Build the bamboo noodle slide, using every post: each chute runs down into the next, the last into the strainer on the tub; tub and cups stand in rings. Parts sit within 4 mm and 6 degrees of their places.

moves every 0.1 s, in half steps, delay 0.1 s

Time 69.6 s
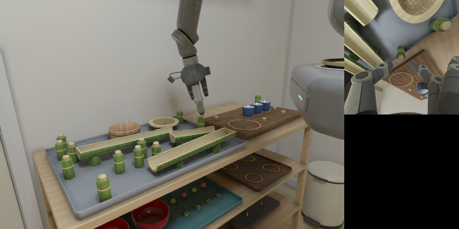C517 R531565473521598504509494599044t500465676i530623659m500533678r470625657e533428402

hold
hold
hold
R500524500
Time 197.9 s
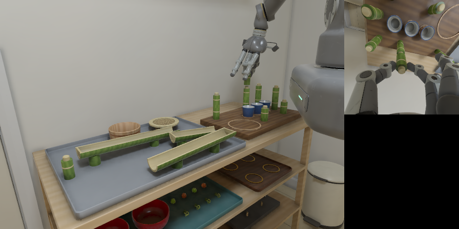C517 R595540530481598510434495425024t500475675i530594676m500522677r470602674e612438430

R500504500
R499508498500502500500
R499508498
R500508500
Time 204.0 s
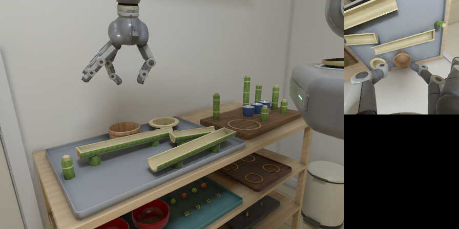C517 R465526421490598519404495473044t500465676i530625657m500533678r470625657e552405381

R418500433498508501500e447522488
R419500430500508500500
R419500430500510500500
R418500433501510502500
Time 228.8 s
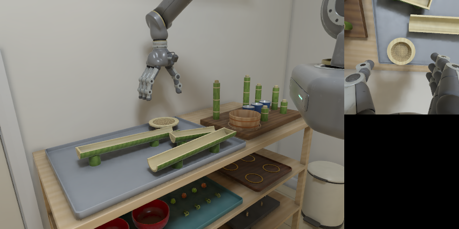C517 R491554484500600499419499441146t500414676i530583678m500584678r470584678e556439427

R503568500
R501552502
R500528500
hold
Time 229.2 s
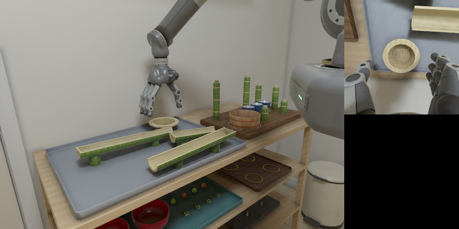C517 R492568484499600499419499441146t500414676i530583678m500584678r470584678e554445430

R502500499
hold
R500502500
R500516500
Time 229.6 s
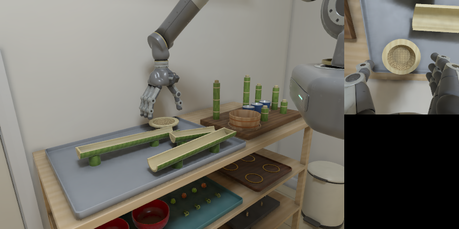C517 R492568484499600499419499441146t500414676i530583678m500584678r470584678e554444430

R500532500
R500540500
R500542500e502526514
R499538498501500502500e503524513
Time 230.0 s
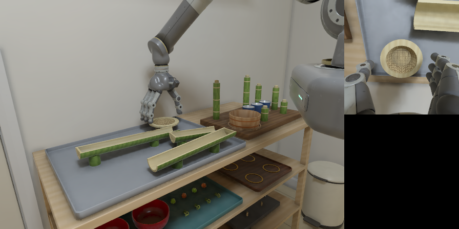C517 R492575484499600499419499441146t500414676i530583678m500584678r470584678e554450433

R502532499e498518507
R502518499
hold
hold
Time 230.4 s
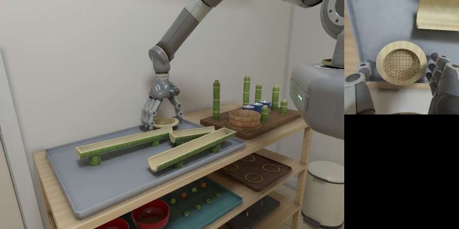C517 R492581484499600499419499441146t500414676i530583678m500584678r470584678e553452434

Rt500506500i500496500m500495500r500496500
R500500500t500514500i500488500m500487500r500488500
Ri500488500m500487500r500488500
Rt500508500i500489500m500487500r500488500
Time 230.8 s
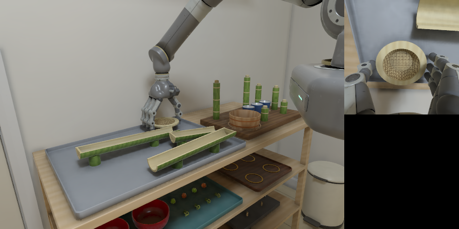C517 R492581484499600499419499441127t500424676i530573678m500574677r470573678e553452434

Rt500493500i500489500m500500501r500488500
Rt500497501i500501500m500497501r500501500
Rt500504502i500502500m500497501r500503500
Rt500513502i500497500m500489500r500496500
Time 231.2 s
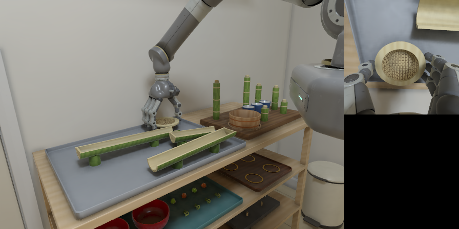C517 R492581484499600500419499441128t500420676i530569678m500572678r470569678e553452434

Rt500513502m500490501
Ri500494500m500489501
Rt500511501m500487501r500494501
hold
hold
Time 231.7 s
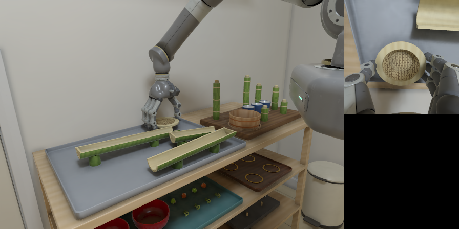C517 R492581484499600499419499441124t500423676i530564678m500571677r470567678e553452434

hold
R500470500
R500436500
R500410500
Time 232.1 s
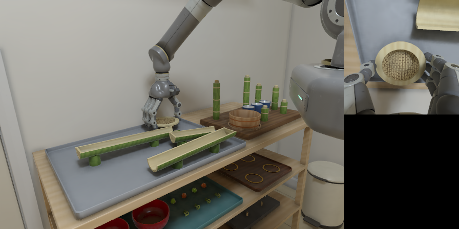C517 R492577484499600499420499441124t500423676i530564678m500571677r470566678e554448432

R502398499
R500392500
R503392500
R511394498
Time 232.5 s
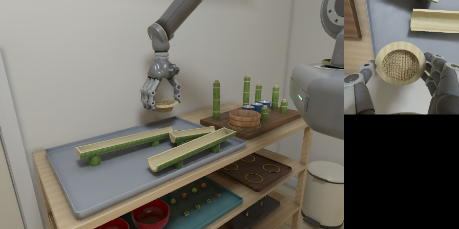C517 R492554484498600500420499441124t500423676i530564678m500571677r470566678e558435426

R524398495
R549412492
R575430488
R593454485e565448468
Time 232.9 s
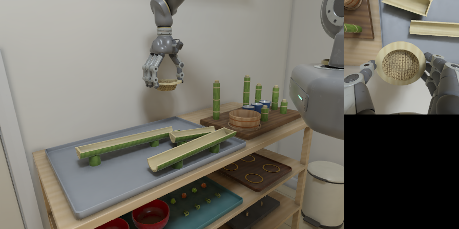C517 R500533482498600500420499441124t500423676i530564678m500571677r470566678e567422418

R603476485
R608492484
R606500482
R608500484
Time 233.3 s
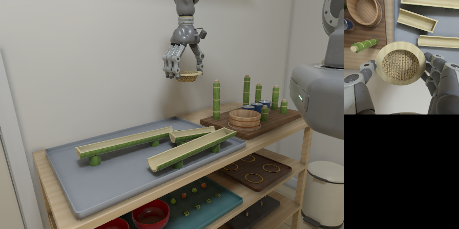C517 R523529479498600500420499440124t500423676i530564678m500571677r470566678e581412410

R608500484500500500500
R608500484
R606500482
R606504482
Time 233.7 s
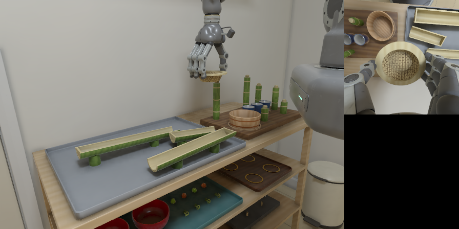C517 R546529475498600501420498440124t500423676i530564678m500571677r470566678e591406401

R605510483
R593522485
R576534487e530500498
R554546493e526508512
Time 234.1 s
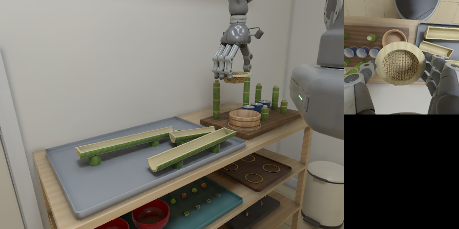C517 R568532472498600500420498440124t500423676i530564678m500571677r470566678e598404397

R536554495e517514522
R520560496e511518531
R509562498502500499500
R503564497
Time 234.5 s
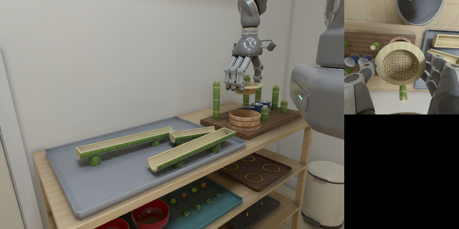C517 R575545471498600500420498441124t500423676i530564678m500571677r470566678e601408404

R500564500
R500564500
R500562500
R500554500
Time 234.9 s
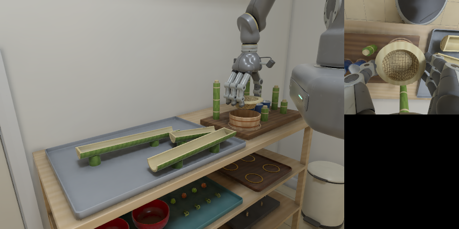C517 R576560471498600500420499440124t500423676i530564678m500571677r470566678e600415413

R500542500
R502524499
hold
R500500500
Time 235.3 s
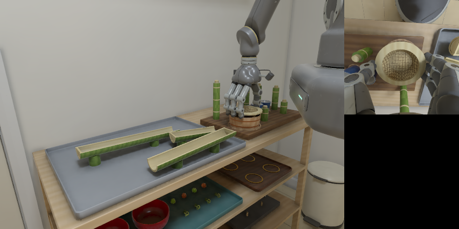C517 R576567471498600500420499441124t500423676i530564678m500571677r470566678e600418417

hold
hold
R499502498
R499506498
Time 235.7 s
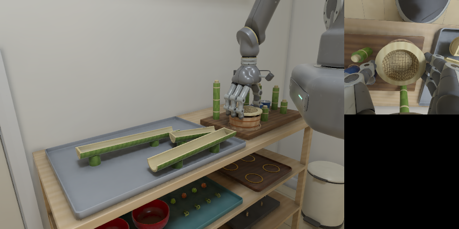C517 R575568471498600501420499440124t500423676i530564678m500571677r470566678e600418417

R498510501
R498510501
R500510500r500496500
R502508499
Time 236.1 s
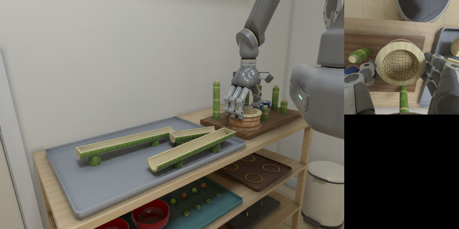C517 R575570471498600501420499440124t500423676i530564678m500571677r470566678e599420418

hold
R499502498
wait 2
Rt500509501i500499500m500491501r500497500
Rt500503500m500497500r500499500
Rt500499500i500501500m500501500r500501500
Rt500498500i500503500m500502500r500502500
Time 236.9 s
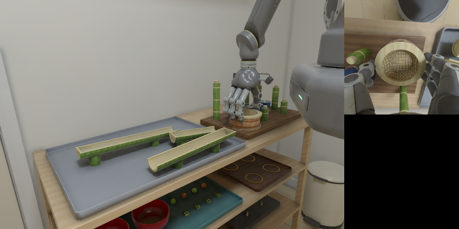C517 R575571471498600501420499441128t500421675i530565678m500572677r470567678e599420419

Rt500497500i500504500m500503500r500504500
R500500500t500496500i500505500m500504500r500505500
Rt500495501i500514500m500510500r500512500
Ri500513500m500508501r500511500
Rt500499501i500510500m500504501r500508500
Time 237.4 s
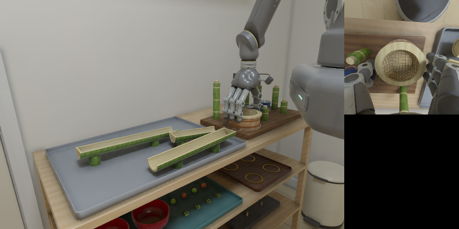C517 R575571471498600501420499440143t500415676i530577678m500582677r470579678e599420419

hold
Rt500501500
hold
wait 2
R497472497500502500500
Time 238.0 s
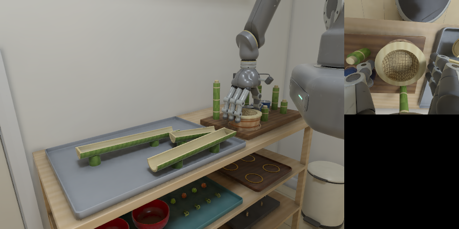C517 R575571471498600501420499440142t500416676i530582678m500582678r470582678e599420419

R491444489500508500500t500504500i500497500m500496500r500496500
R476438473500518500500t500512500i500489500m500489500r500488500
R461448457498530501500i500489500m500489500r500488500
R452468454498534501500t500508500i500490500m500489500r500488500
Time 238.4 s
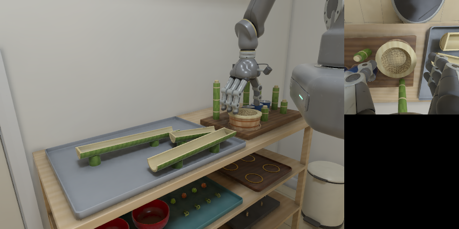C517 R570558465498600501412499452123t500426676i530572678m500572678r470572678e596411409

R451488453500534500500t500505500i500489500m500489500r500488500
R452498451497536500500t500505500i500489500m500489500r500488500
R452498451497536500500t500506500i500489500m500489500r500488500
R454500453498536501500t500508499i500489500m500489500r500488500
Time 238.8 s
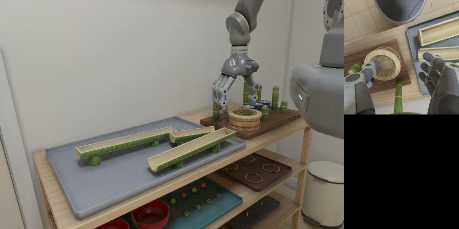C517 R559557454498600501402499478104t500432676i530560678m500559678r470557678e587407403

R454500453500536500500t500509499i500489500m500488500r500488500
R452500451498534501500t500510500i500489500m500489500r500495500
R452500451498534501500t500510500i500495500m500495500r500495500
R452500451498534501500t500510500i500496500m500497500
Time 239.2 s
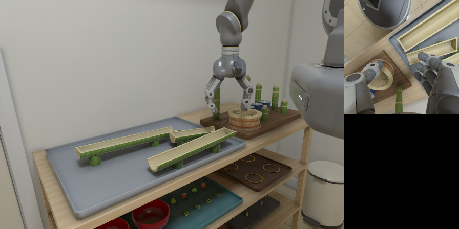C517 R550557445498600501400498502083t500440676i530548678m500547678r470548678e581405399

R454500450500536500500t500510500
R452500451501536502500t500501500m500498500
R452500451500534503500t500503500i500496500m500496500r500497500
R454500453498534501500t500501500i500499500m500499500r500499500
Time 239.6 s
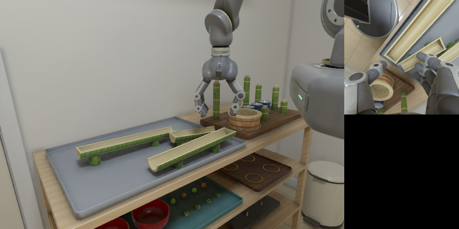C517 R538557433498600502406497533073t500448676i530545678m500545678r470545678e572403392

R454500453498536501500t500505500i500498500m500498500r500498500
R452500451500536500500t500503500i500501500m500501500r500501500
R452500451500536500500i500499500m500500499r500499500
R452502451500534503500t500501500i500501500m500501500r500501500
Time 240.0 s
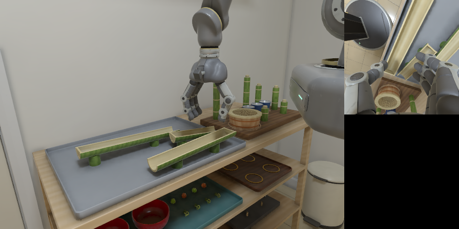C517 R528557422498600502419497558069t500452676i530544678m500544678r470544678e564402386

R452506451500534503500t500501500
R454518453500536500500
R456532456500532500500
R469544471498520501500
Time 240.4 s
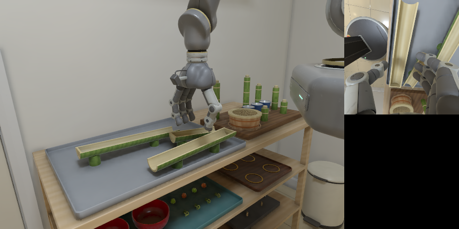C517 R518561412498600503436497577069t500452676i530545678m500545678r470544678e555404382

R485544486498510501500
R496528495501504502500
hold
hold
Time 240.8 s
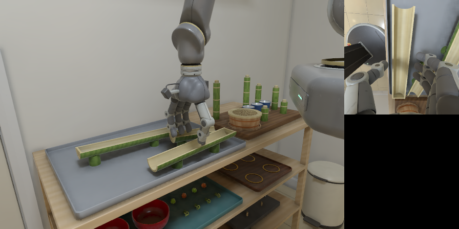C517 R516567410498600503440496580069t500452676i530545678m500545678r470544678e548407384

hold
R501520502
R500540500
R498546501
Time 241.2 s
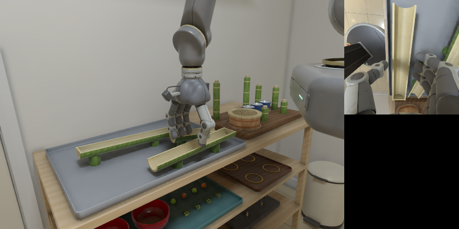C517 R516572410498600503440496580069t500452676i530545678m500545678r470544678e545410386

R498538501
R500522500
hold
hold
